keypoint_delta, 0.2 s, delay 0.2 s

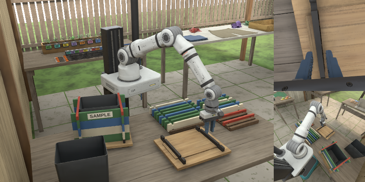R 366 792 1202, 0 100 0, -93 0 -36, 24. Base. Camera 880, -1 41 91, 100 3 0

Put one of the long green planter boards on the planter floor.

R486465531503499489498499509 B500500500
